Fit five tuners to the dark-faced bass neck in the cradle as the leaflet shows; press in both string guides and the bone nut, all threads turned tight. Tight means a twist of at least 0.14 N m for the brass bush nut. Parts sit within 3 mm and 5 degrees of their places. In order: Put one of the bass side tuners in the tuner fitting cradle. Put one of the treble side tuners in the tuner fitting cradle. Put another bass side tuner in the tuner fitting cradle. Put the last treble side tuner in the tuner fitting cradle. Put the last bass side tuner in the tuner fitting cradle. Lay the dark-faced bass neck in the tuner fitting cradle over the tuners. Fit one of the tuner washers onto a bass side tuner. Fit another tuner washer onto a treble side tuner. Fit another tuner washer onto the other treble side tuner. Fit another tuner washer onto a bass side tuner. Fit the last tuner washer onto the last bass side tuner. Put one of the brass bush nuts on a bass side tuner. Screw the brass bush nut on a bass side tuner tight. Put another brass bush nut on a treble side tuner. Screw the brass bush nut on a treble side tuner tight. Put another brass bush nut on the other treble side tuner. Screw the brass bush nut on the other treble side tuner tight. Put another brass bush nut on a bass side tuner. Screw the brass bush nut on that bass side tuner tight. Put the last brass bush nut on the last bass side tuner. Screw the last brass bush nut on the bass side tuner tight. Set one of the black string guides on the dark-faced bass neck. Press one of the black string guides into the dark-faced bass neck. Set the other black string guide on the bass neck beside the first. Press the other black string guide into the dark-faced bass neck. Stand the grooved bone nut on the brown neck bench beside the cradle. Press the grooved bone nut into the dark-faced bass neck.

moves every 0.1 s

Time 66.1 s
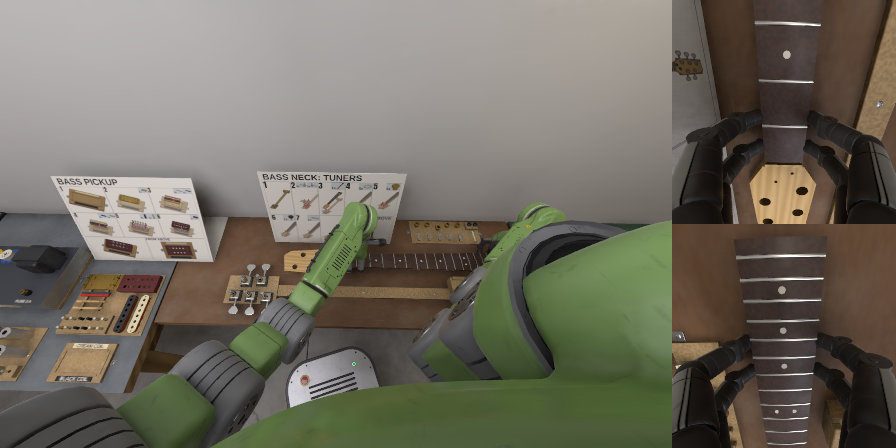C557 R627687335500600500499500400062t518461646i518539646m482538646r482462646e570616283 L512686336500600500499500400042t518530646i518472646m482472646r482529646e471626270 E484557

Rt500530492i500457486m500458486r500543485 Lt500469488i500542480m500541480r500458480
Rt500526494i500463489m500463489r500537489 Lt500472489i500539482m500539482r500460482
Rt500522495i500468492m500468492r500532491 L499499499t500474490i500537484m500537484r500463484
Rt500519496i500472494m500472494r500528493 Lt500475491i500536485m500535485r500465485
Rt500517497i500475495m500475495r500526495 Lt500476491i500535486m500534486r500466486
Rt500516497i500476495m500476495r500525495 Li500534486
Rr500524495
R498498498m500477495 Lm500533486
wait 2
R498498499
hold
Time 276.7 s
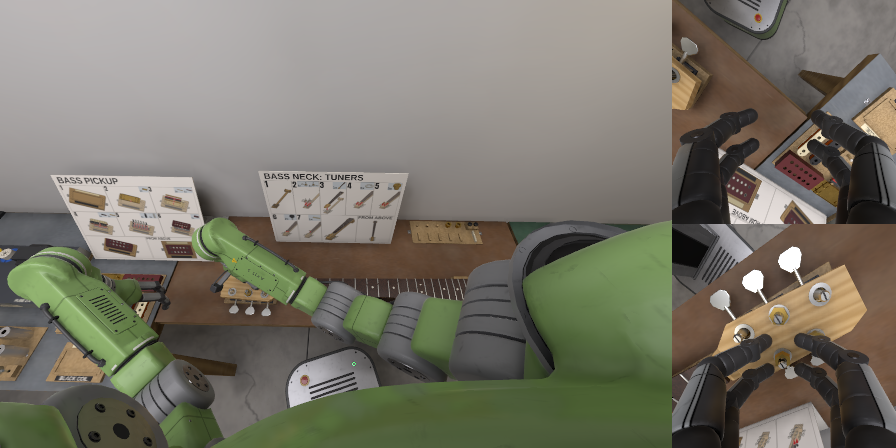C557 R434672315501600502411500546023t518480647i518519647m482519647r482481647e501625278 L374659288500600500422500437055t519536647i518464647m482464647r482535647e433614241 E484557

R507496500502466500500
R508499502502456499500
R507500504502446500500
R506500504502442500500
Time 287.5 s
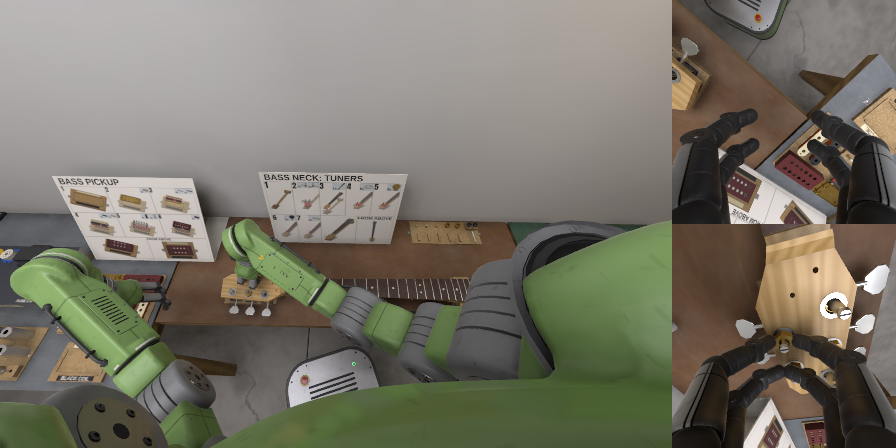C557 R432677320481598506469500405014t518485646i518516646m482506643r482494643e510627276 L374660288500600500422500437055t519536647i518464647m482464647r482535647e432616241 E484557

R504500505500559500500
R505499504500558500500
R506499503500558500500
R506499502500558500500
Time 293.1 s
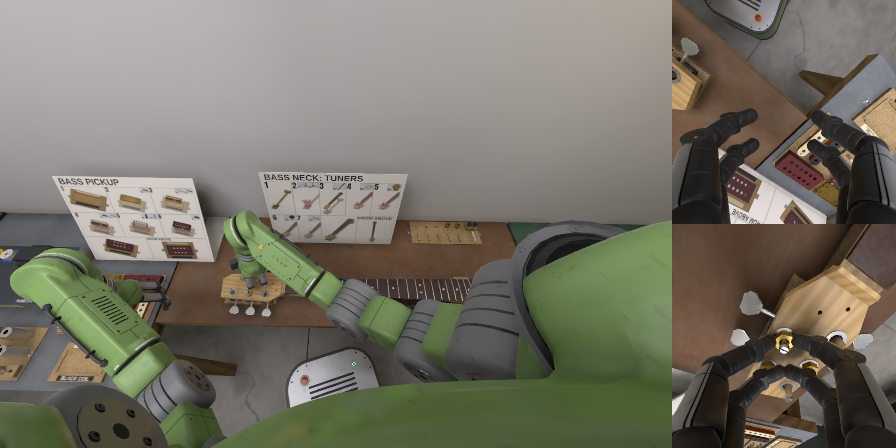C557 R432678317481598492540500408014t518485646i518515646m482506643r482494643e508625280 L374660288500600500422500437055t519536647i518464647m482464647r482535647e432616241 E484557

R499500506500558500500
R500500506500558500500
R502499506501557500500
R503500505501558500500
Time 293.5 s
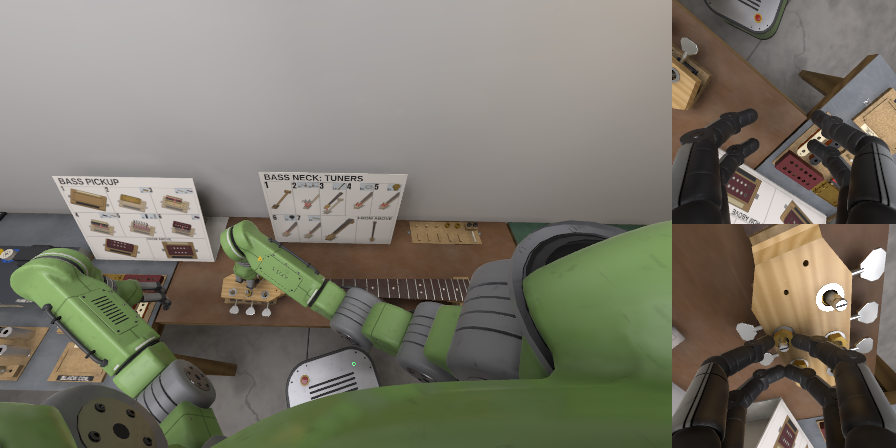C557 R432677321482598509458500409015t517484647i518515646m482506643r482494643e509628276 L374660288500600500422500437055t519536647i518464647m482464647r482535647e432616241 E484557

R506500504500558500500
R509500502499558500500
R511500498499558500500i500486495
R512500494499559500500t503512495i500487495m500492496r500508497
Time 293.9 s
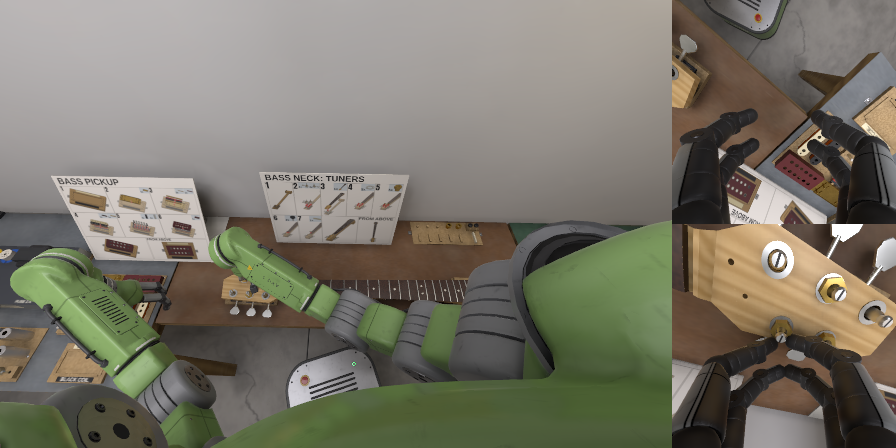C557 R435677324493598521404500471004t515488646i518508643m482506643r482494643e507627274 L375660288501600500422500437055t519536647i518464647m482464647r482535647e434615240 E484557

R511500490499548499500t503499501i500506503m500507503r500493504
R506501487498525499500i500509505
R502502487t505494503i500509504
Rt503496502i500504502
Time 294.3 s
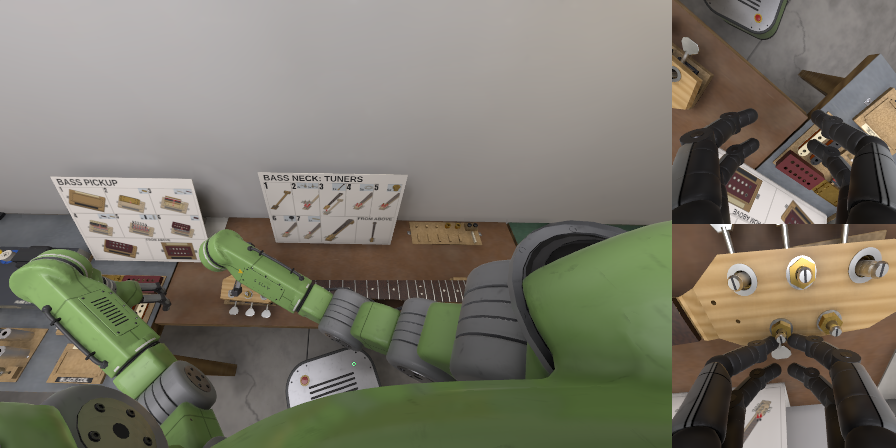C557 R436677323503598522401499514010t516486647i518513647m482512646r482488646e503626275 L374660288500600500422500437055t519536647i518464647m482464647r482535647e432616240 E484557

hold
Rt503500500
Rt503502499
R501500500500500500500t503503499
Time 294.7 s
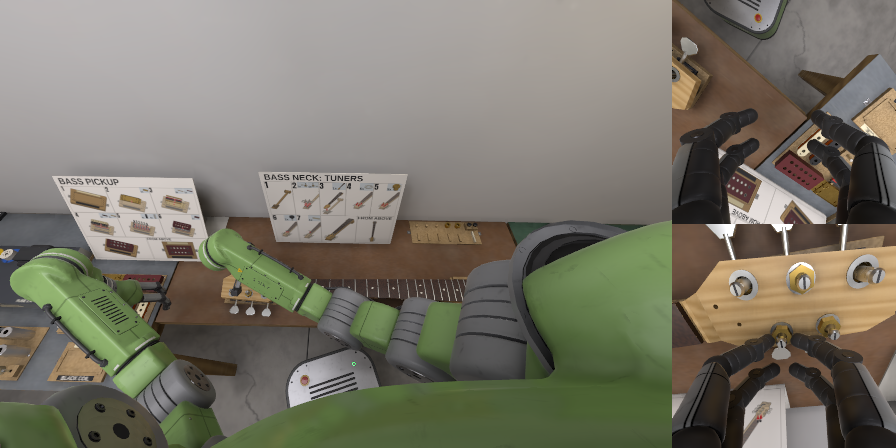C557 R436677324503598521401500514015t518483648i518515647m482513646r482488647e503626276 L374660288500600500422500437055t519536647i518464647m482464647r482535647e432616241 E484557

R501499499t502504498i500499499
Rt501505498i500498499
hold
Rt500506498i500497499
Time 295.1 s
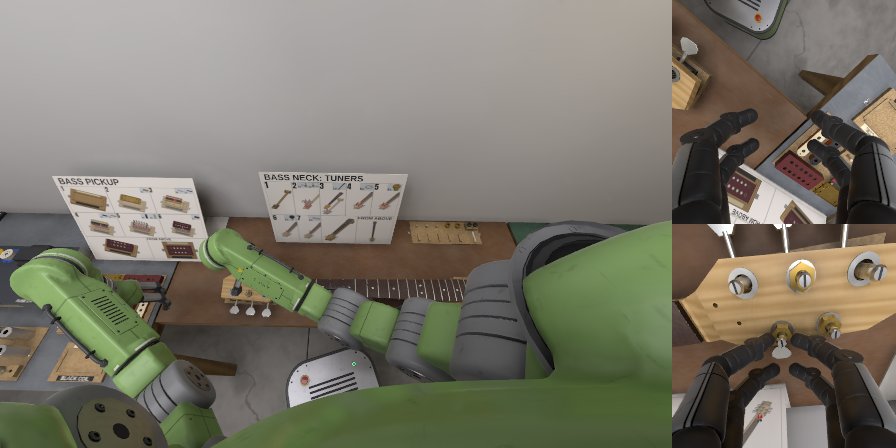C557 R437677324503598521401500515015t520484647i518515647m482513646r482487647e503626276 L374660288500600500422500437055t519536647i518464647m482464647r482535647e432616241 E484557

R501499499500500500500
Rt500507498
Rt500507498i500496499
Rt500507498
Rt499504498i500499499m500503501r500496500
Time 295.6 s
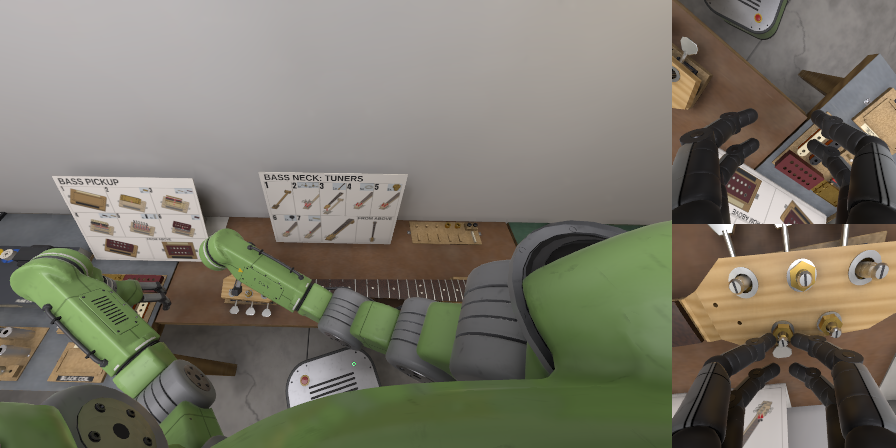C557 R437677324503598522401500515014t519485647i518515647m482513646r482487647e503626276 L374660288500600500422500437055t519536647i518464647m482464647r482535647e432616241 E484557

Rt499499498i500503499m500507501r500493500
Ri500504499
Rt500498498i500504499
hold
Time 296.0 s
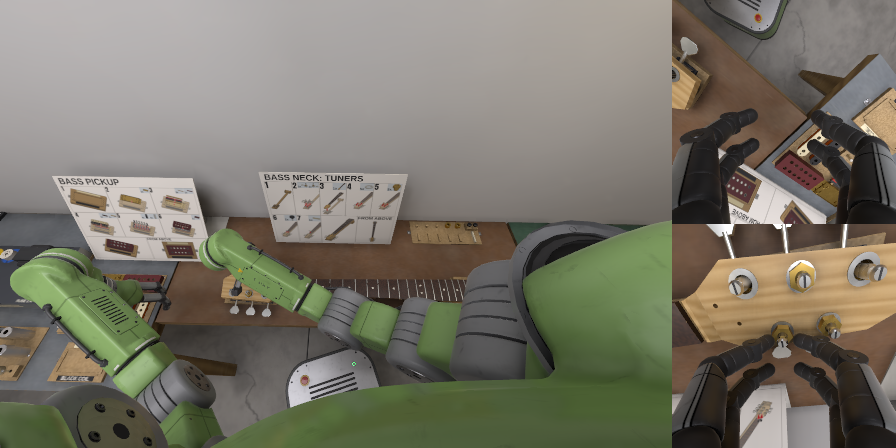C557 R437677324503598522401500515019t518483646i518518646m482519647r482482647e503626276 L374660288500600500422500437055t519536647i518464647m482464647r482535647e432616241 E484557

Rt500499499i500501500
Rt500499500
R501496497t500499501
R501493495499500501500t500499502
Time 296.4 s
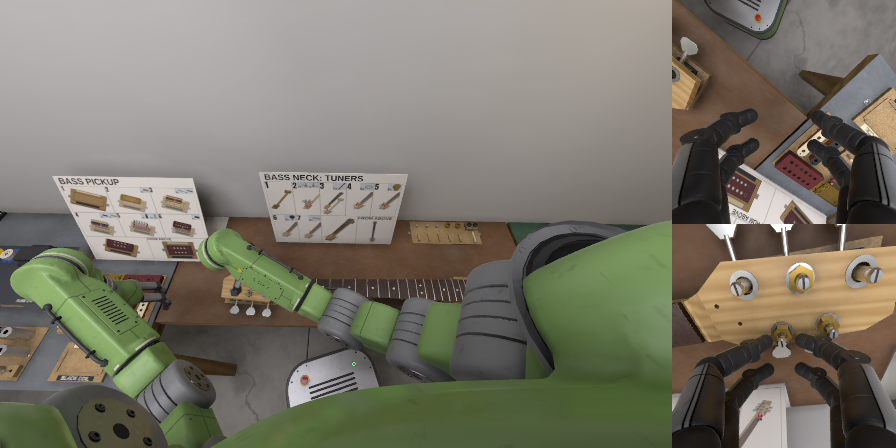C557 R437676324503598521401500515022t518481645i518520646m482520647r482481647e503626276 L374660288500600500422500437055t519536647i518464647m482464647r482535647e432616241 E484557

R501494496t500499501m500500499
hold
hold
hold
R501497500
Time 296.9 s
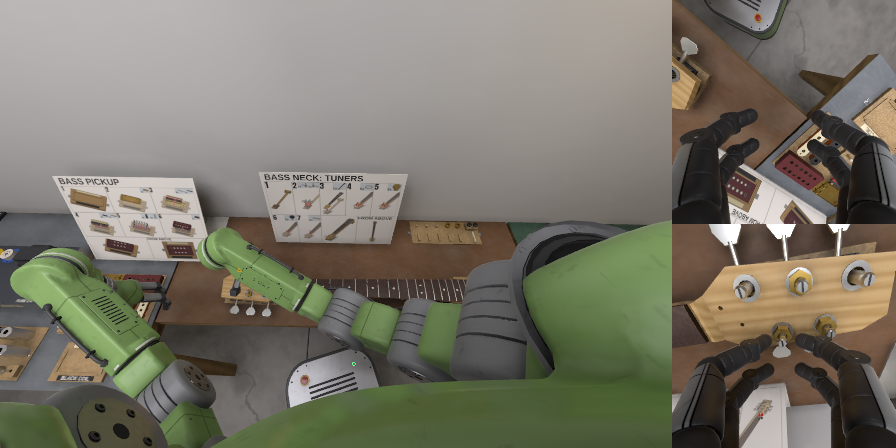C557 R437675323503598521401500515023t518480646i518520646m482519646r482481647e504626276 L374660288500600500422500437055t519536647i518464647m482464647r482535647e432616241 E484557

R501495501500496499500
R499495501500477499500
R496496499500456500500
R495498497500445500500
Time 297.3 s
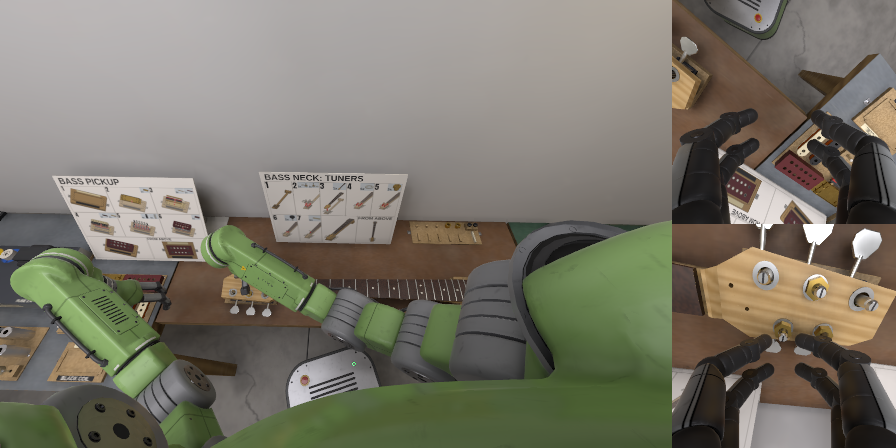C557 R435673323495598520404500472023t518480646i518520646m482520646r482481647e505626276 L374660288500600500422500437055t519536647i518464647m482464647r482535647e433616241 E484557

R495498497500443500500
R496499496500443500500
R497500495500444501500
R498500493499444500500
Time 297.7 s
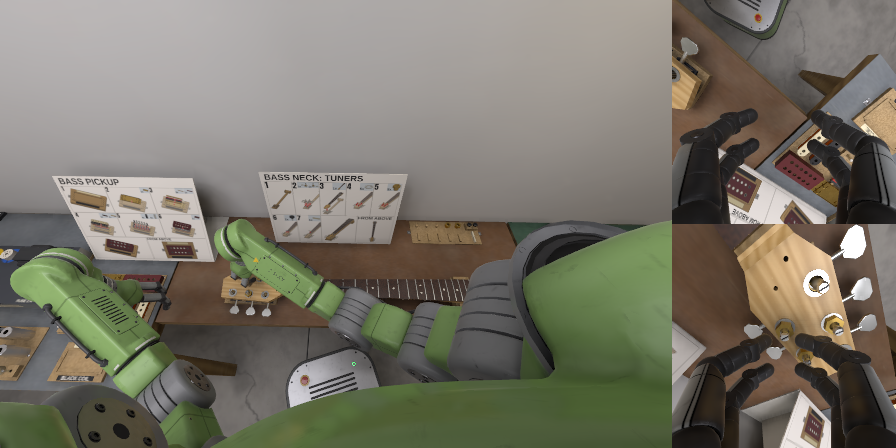C557 R432673321482598509456500410023t518480646i518520646m482520646r482481647e509627276 L374660288500600500422500437055t519536647i518464647m482464647r482535647e432616241 E484557

R499499493499444500500
R501499493500444501500
R502499493500443501500
R504500492500443500500
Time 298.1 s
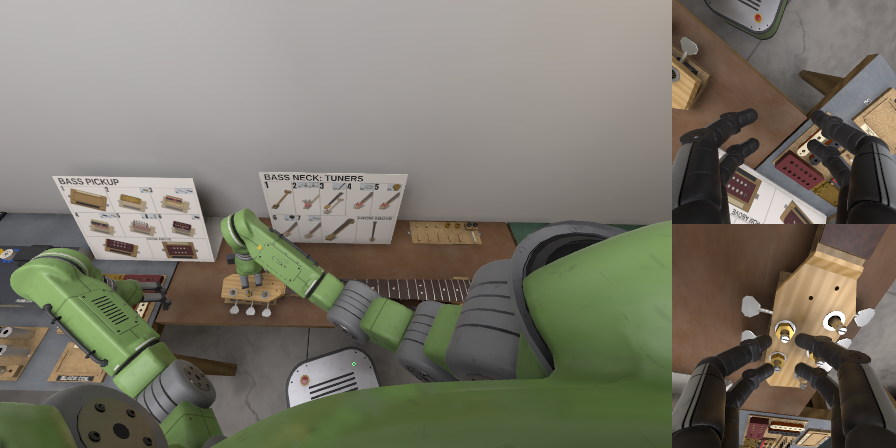C557 R432673318481598492537500407023t518480646i518520646m482520646r482481647e508625279 L374660288500600500422500437055t519536647i518464647m482464647r482535647e432616241 E484557

R504499494500443500500
R505499495500444500500
R506498495500443500500
R508499496500443500500
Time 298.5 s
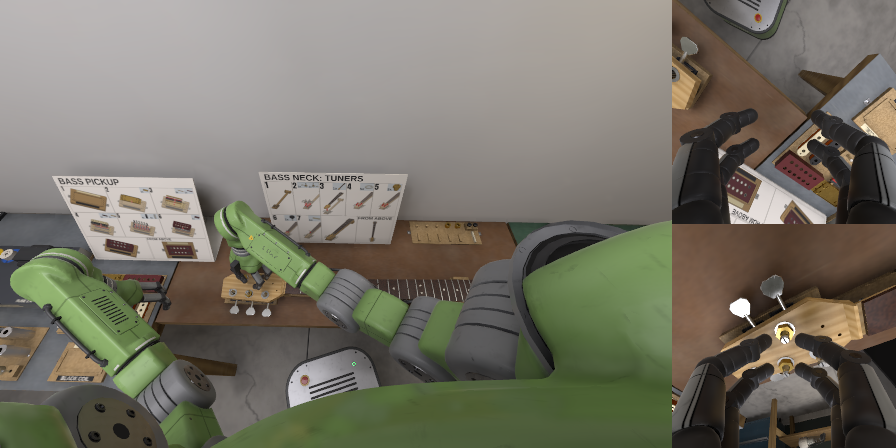C557 R434673315491598482589499455023t518480646i518520646m482520646r482481647e503619283 L374660288500600500422500437055t519536647i518464647m482464647r482535647e432616241 E484557

R508499498500444500500
R508499499500444500500
R508499501500443500500
R507499502499443500500
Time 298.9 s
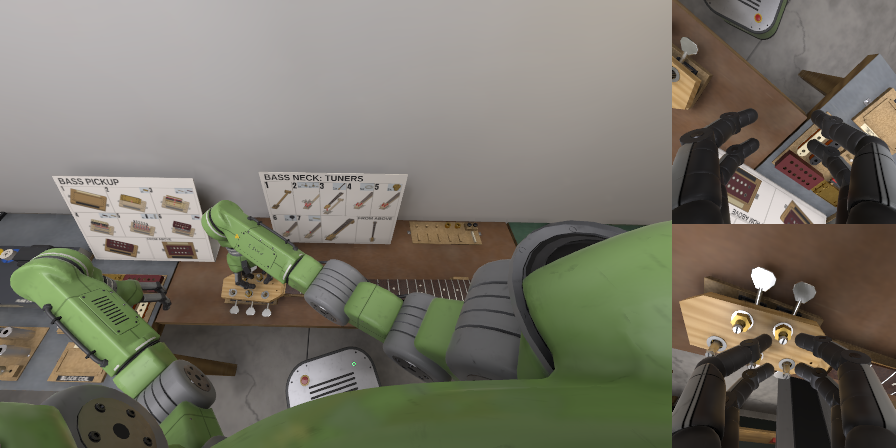C557 R438673316510598482589499545023t518480646i518520646m482520646r482481647e498611285 L374660288500600500422500437055t519536647i518464647m482464647r482535647e432616241 E484557

R506499503499444500500
R506502504500444501500
R505505505500447501500
R504508502500466500500
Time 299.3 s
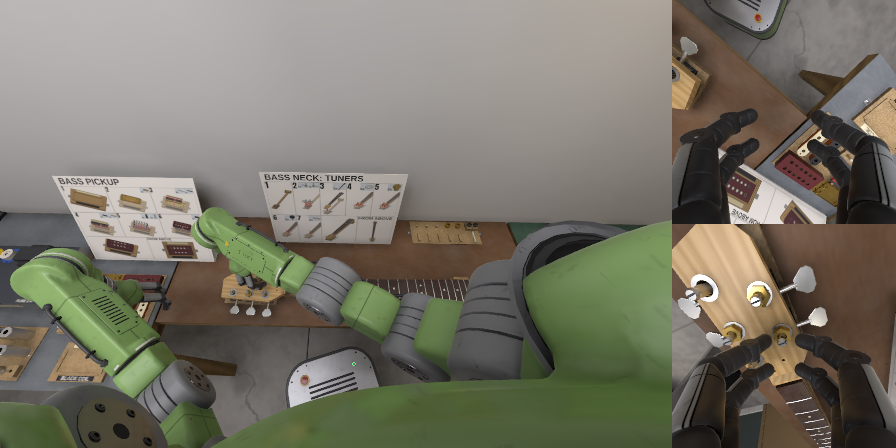C557 R440675318520598493532501595023t518480646i518520646m482520646r482481647e495606284 L374660288500600500422500437055t519536647i518464647m482464647r482535647e433616241 E484557

R502509500t500502500i500498500m500498500r500503499
R501506499t500504500i500496500m500496500r500505499
R501502500t500504500r500505500
R501500500t500499500i500496500m500496500r500504500
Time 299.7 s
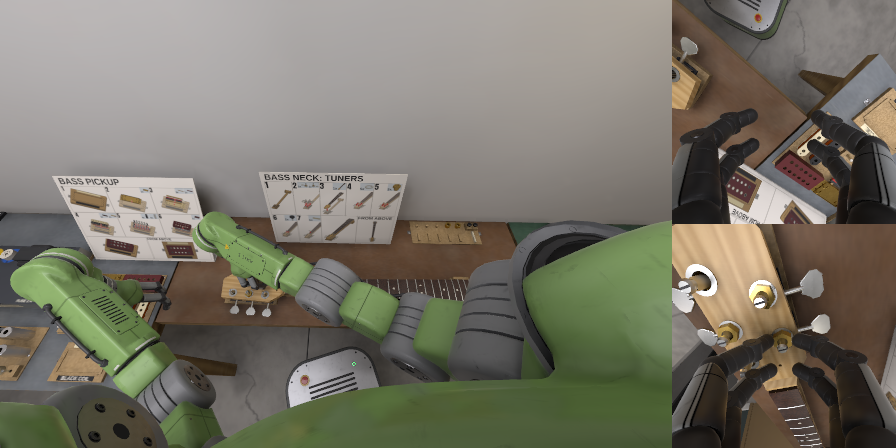C557 R440677318520598494529500596017t518483647i518516646m482516646r482485646e494607284 L374660288500600500422500437055t519536647i518464647m482464647r482535647e432616241 E484557

Rt500501500i500499500m500499500r500500501
Rt500505498i500495498m500495498r500505498
Rt500510496i500489495m500489495r500510495
R501500499500504500500t500515494i500482492m500482492r500518491
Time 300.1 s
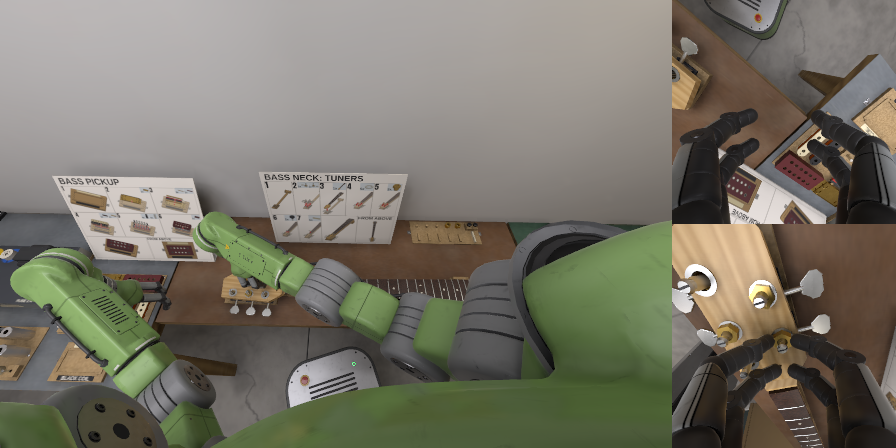C557 R440677318520598493529500596014t518484646i518514645m482509643r482492643e494607284 L374660288500600500422500437055t519536647i518464647m482464647r482535647e432616241 E484557

R500499497501524500500t500522490i500472485m500475487r500524486
R499499495501546500500t500525487i500467481m500476485r500524485
R497499495500557500500t500526487i500466480m500475485r500525485
R496499495500560500500t500525487
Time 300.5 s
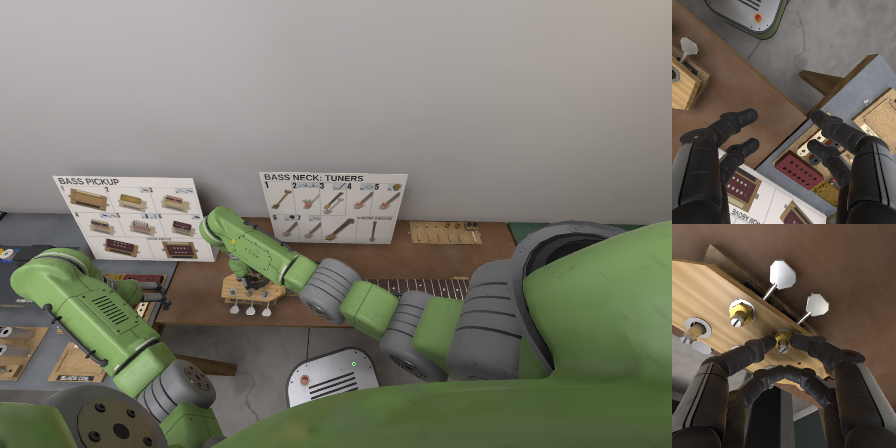C557 R439678316513598483582500558012t518485646i518514645m482505642r482495642e496610285 L374660288500600500422500437055t519536647i518464647m482464647r482535647e433616241 E484557

R495499497500561500500i500466481m500476486r500524486
R494499498500560500500t501524488i500467481m500477486r500523486
R494499499501560500500t501523488i500468482
R494499501501560500500t501522489i500468482m500478487r500522487
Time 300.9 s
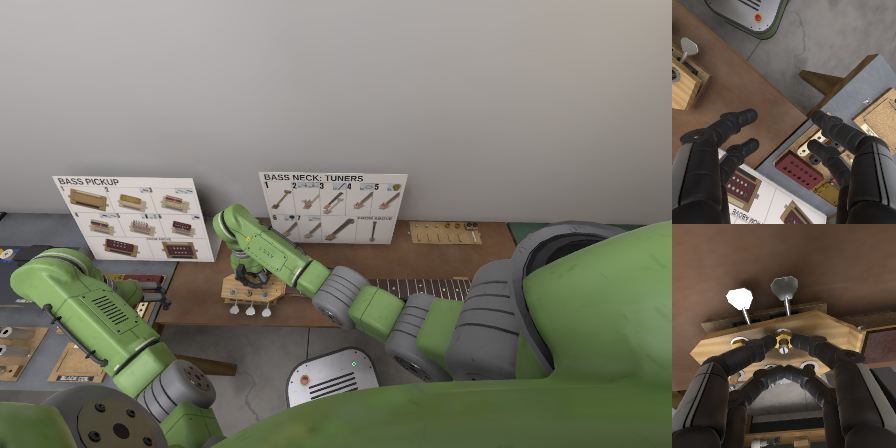C557 R435678315495598480596499473012t519486645i518514645m482505642r482495642e501617284 L374660288500600500422500437055t519536647i518464647m482464647r482535647e432616241 E484557

R494499502500561500500t500521490i500469484m500479488r500521488
R495499504500560501500m500480488
R496499505501560500500t500520490i500470484r500520488
R497499506501560500500t500519491m500481489r500519489
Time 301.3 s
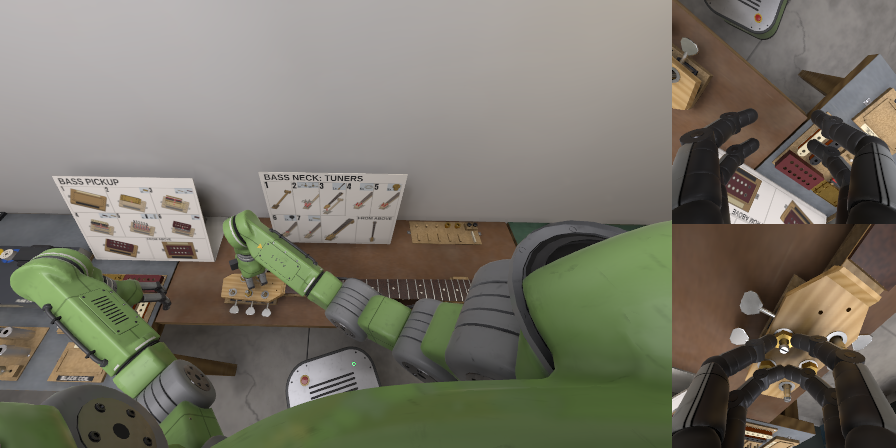C557 R433678317483598489551500414013t518486646i518515646m482505642r482495642e507624280 L374660288500600500422500437055t519536647i518464647m482464647r482535647e432616241 E484557

R498499506500560500500i500471485m500482490r500519490
R500499507500560500500
R501499507501560500500t500519491r500518490
R503499506501560500500t500518492i500472486m500483491
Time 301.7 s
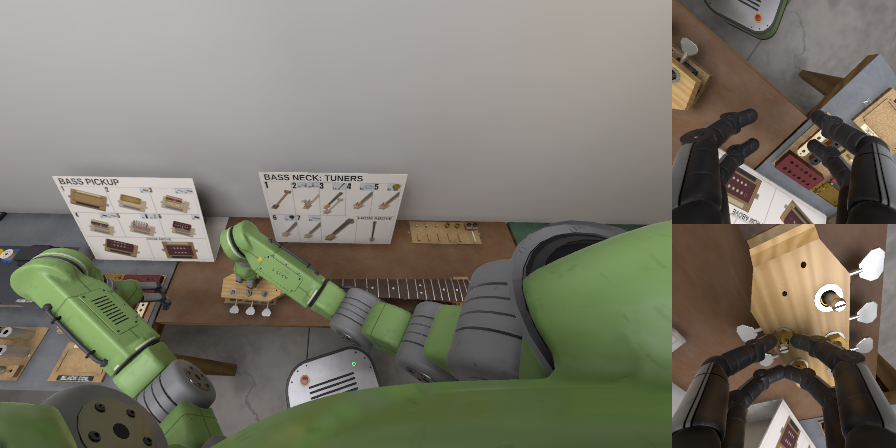C557 R432678321482598509456500410013t519486646i518515646m482505642r482495643e509628277 L374660288500600500422500437055t519536647i518464647m482464647r482535647e432616241 E484557

R504499506501560500500i500473486r500517490
R505499505500561500500m500484491r500517491
R507499504500561500500
R507499503501561500500t500518492i500474487m500485492r500516492
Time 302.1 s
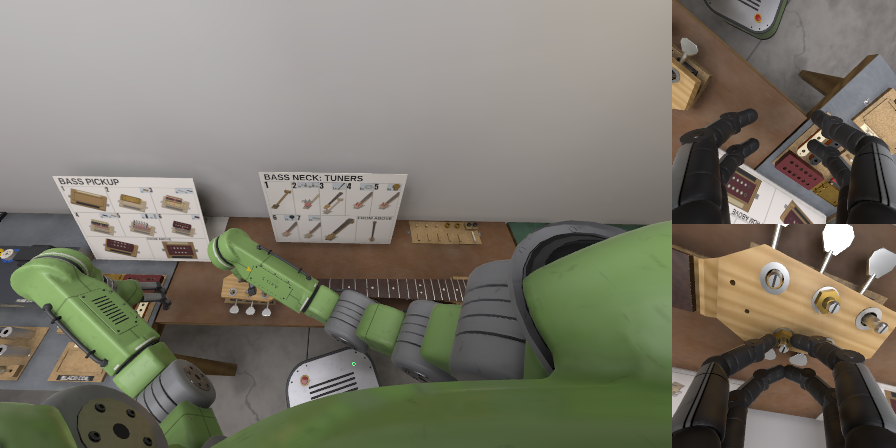C557 R435677323495598520403500477013t519485646i518514646m482505643r482495643e507628276 L374660289500600500422500437055t519536647i518464647m482464647r482535647e432616242 E484557

R507499501501560499500t500517492i500475488r500515492
R508500499500560499500
R508500498500560500500i500476488m500486492r500514492
R507499497500557500500t500513495i500482492m500489495r500511495
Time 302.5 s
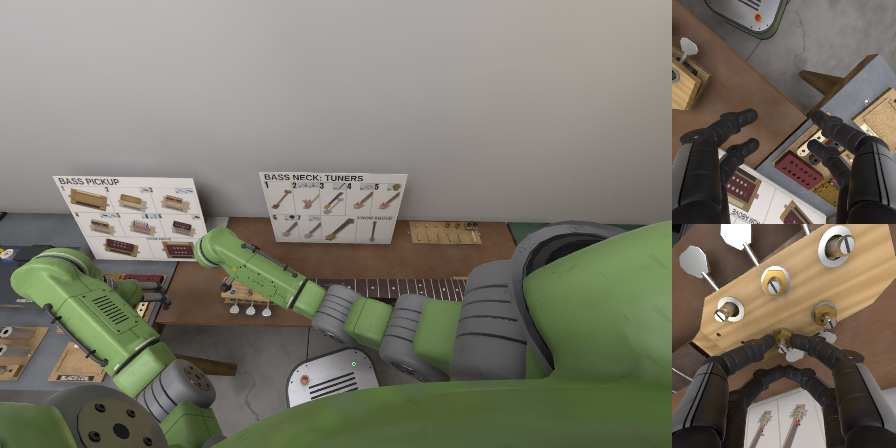C557 R438677322512598516420500560013t518484646i518514645m482505643r482495643e500625278 L374660289500600500422500437055t519536647i518464647m482464647r482535647e432616242 E484557

R505495498500537500500t500505499i500494498m500496499r500504499
R503491499500510500500t501500500i500501500m500501500r500499500
R500489501500479500500t501499499i500502500
R497491502500456499500t500497500i500505501m500501499r500498499
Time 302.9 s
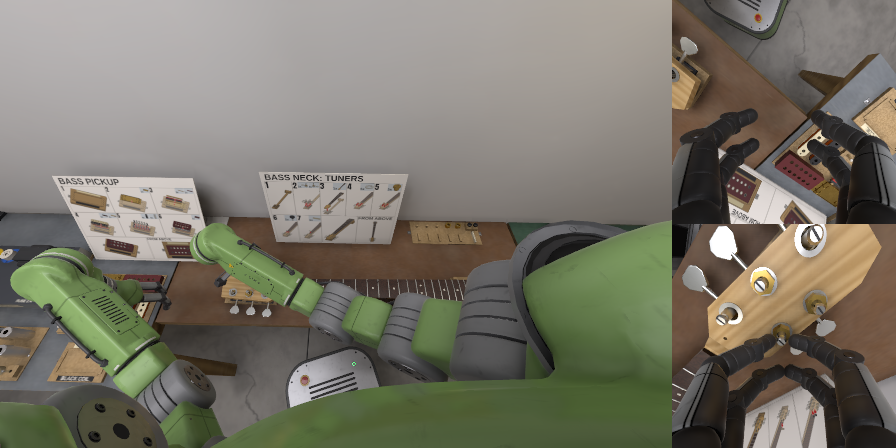C557 R439674322512598516419500559014t519484646i518514645m482507643r482493643e499623278 L374660288500600500422500437055t519536647i518464647m482464647r482535647e433616241 E484557

R496494501500445499500t500496500i500506501m500505500r500494500
R495498500500443500500m500509502r500491502
R495500500500442500500m500510503r500491503
R495500499500442500500i500502501m500508503r500493503
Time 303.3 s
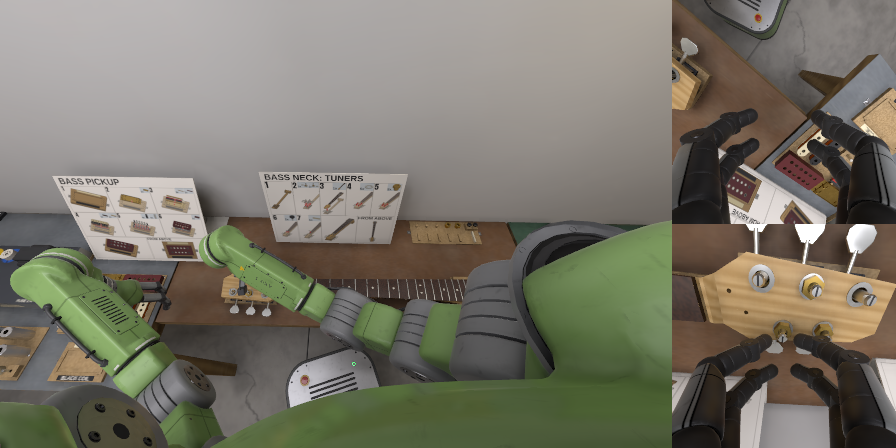C557 R435673323496598520402501479021t519481646i518518646m482516645r482484645e505626276 L374660288500600500422500437055t519536647i518464647m482464647r482535647e432616241 E484557

R495500497500443500500
R495499496499443501500r500497501
R497499495499442500500i500501500
R498499494500442500500m500501500
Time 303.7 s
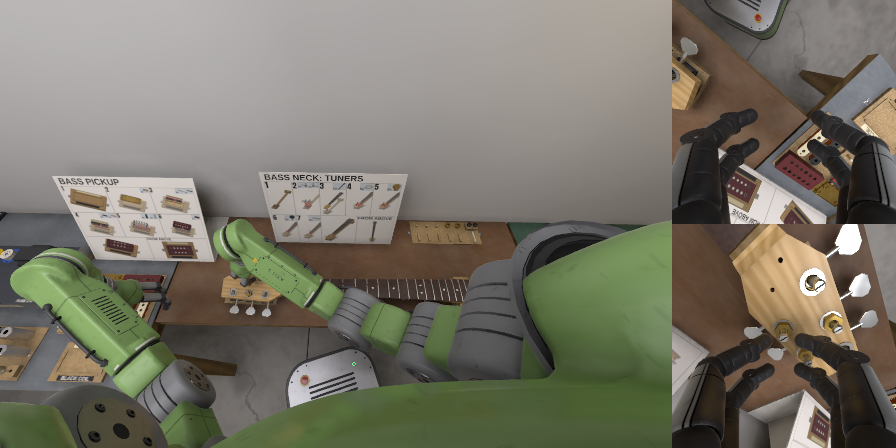C557 R432673321483598510451500413023t519481646i518519647m482519646r482481646e509627276 L374660288500600500422500437055t519536647i518464647m482464647r482535647e432616241 E484557

R499499493500443501500
R500499492500442501500
R502500493500442500500
R503499493500442500500
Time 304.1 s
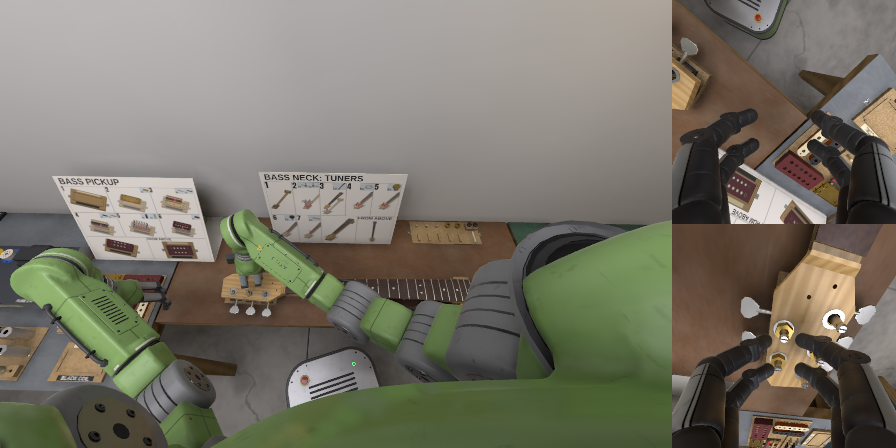C557 R432674318481598493533500406023t519481646i518520646m482519646r482481646e508625279 L374660288500600500422500437055t519536647i518464647m482464647r482535647e432616241 E484557

R504499494500443500500
R505499494500443500500
R507499495499442500500
R508499496499442500500
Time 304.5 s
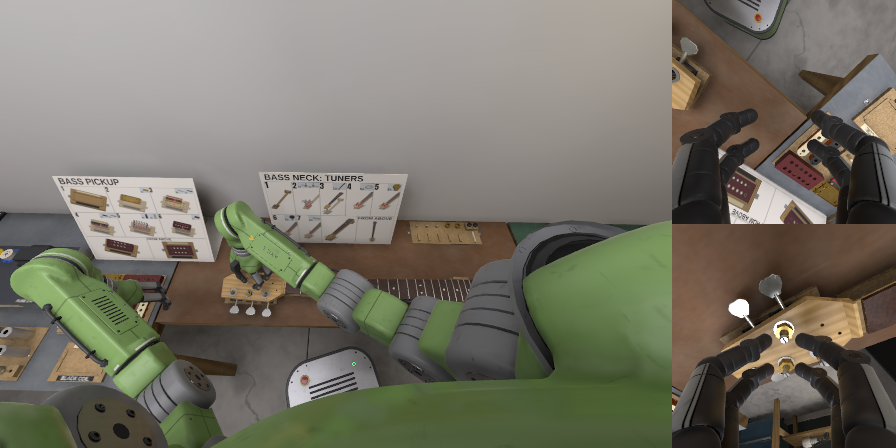C557 R435673315493598480593499462023t519481646i518520646m482519646r482481646e503619283 L374660288500600500422500437055t519536647i518464647m482464647r482535647e432616241 E484557

R508502498500442501500
R507505499500446501500
R505508499500466500500e491486503 Le499501501
R503510499500487500500
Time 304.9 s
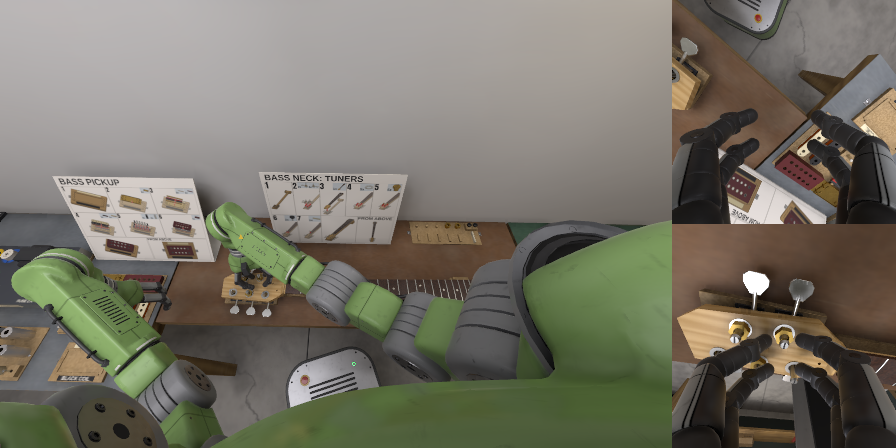C557 R437677315506598479597499523023t519481646i518520646m482519646r482481646e499614285 L374660288501600500422500437055t519536647i518464647m482464647r482535647e433617241 E484557

R502508499
R502505500t500502500i500497500m500498500r500503500
R502504500t500504500i500501500m500496500r500505500
hold
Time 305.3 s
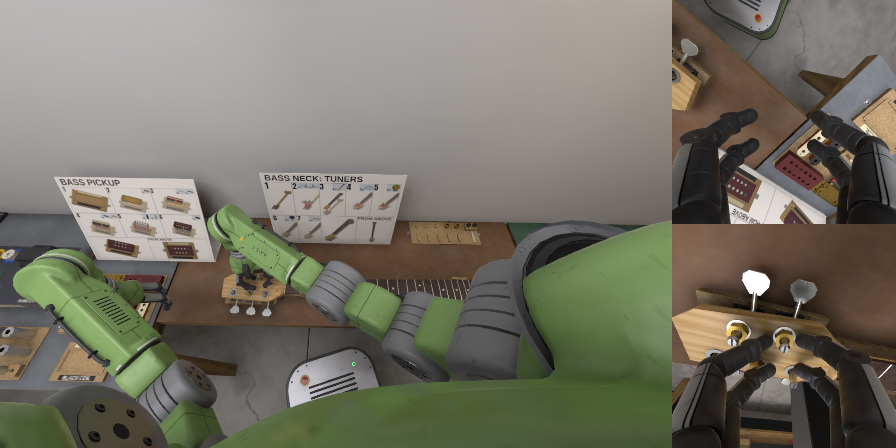C557 R437678315505598480597500524022t519482646i518520646m482518646r482483647e498613286 L374660289500600500422500437055t519536647i518464647m482464647r482535647e432617242 E484557

Rt500504500m500496500r500505500
Rt500504500m500496500r500505500
Rt500504500i500501500m500496500r500505500
Rt500504500m500496500r500505500
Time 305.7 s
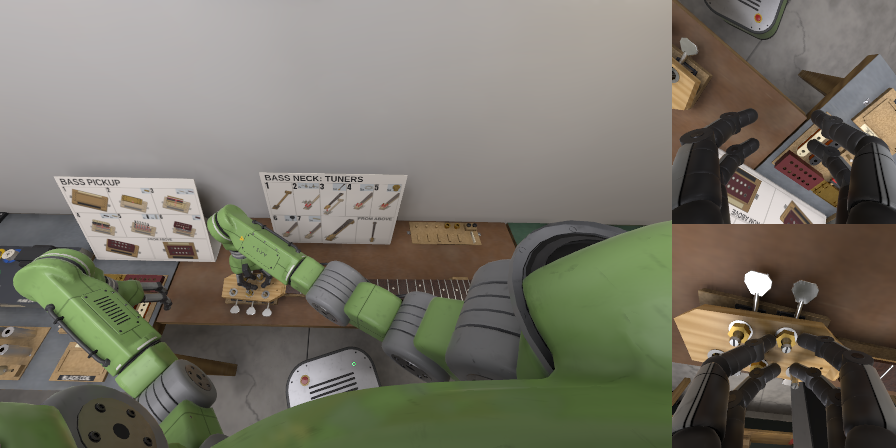C557 R437678315505598480597500524021t518485646i518522646m482513646r482488647e498614286 L374661289500600500422500437055t519536647i518464647m482464647r482535647e432617242 E484557

Rt500504500m500496500r500505500
Rt500505500i500501500m500496500r500505500
Rm500496500r500505500
Rt501500500m500495500
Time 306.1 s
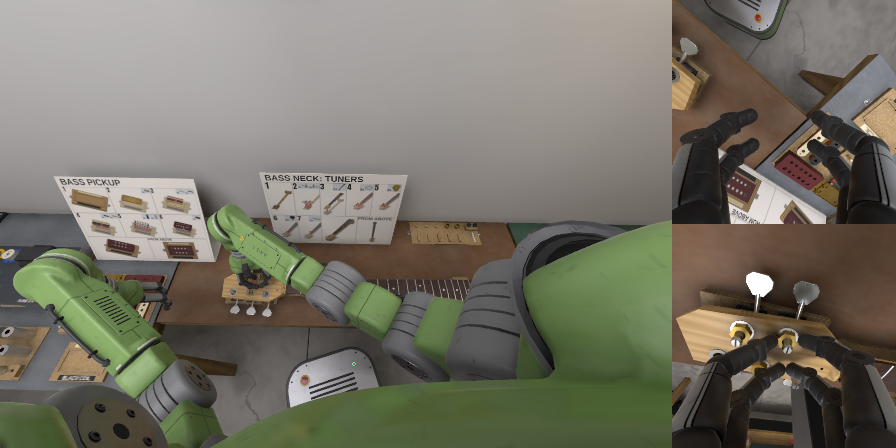C557 R436678315504598480597501524020t518487647i518523646m482508647r482494647e499614286 L374661289500600500422500437055t519536647i518464647m482464647r482535647e432617242 E484557

R504504499m500495500
Rt501506497i500493498m500493496r500508496
Rt500517493i500479492m500480488r500522487
Rt500526486i500467484m500468478r500534476
Rt500527485i500467483m500466476r500535474
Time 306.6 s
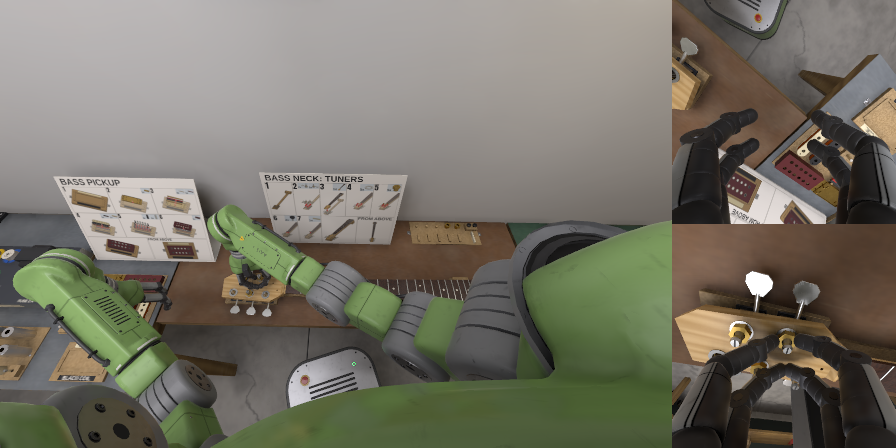C557 R436678315504598480597501524013t518489646i518518644m482506645r482496646e498614286 L374661289500600500422500437055t519536647i518464647m482464647r482535647e432617242 E484557

Rm500467477r500535475
hold
Rr500534476
Ri500469484
hold
R504503499500502499500
R504504499500507499500
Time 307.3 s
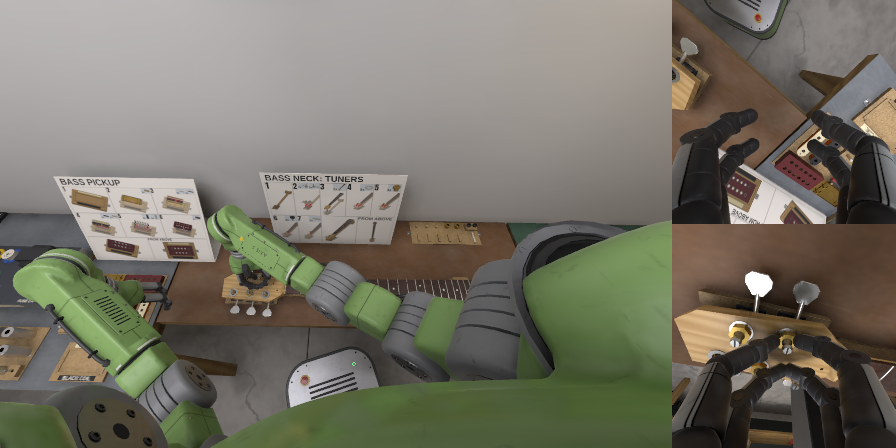C557 R437678315505598480597500524012t518489646i518517644m482506645r482496645e498614286 L374661289500600500422500437055t519536647i518464647m482464647r482535647e433617242 E484557

R504505499500512499500
R504505499499510500500
R505505499
hold
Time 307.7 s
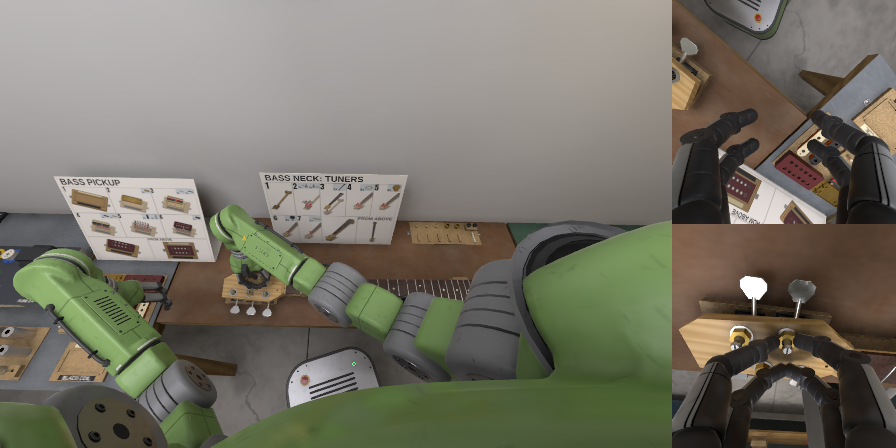C557 R436679315502598480599501513012t517489646i518517644m482506645r482496645e500615285 L374661289500600500422500437055t519536647i518464647m482464647r482535647e433617242 E484557

hold
R504505499500508499500
R504505499500514499500
R504505499499511499500
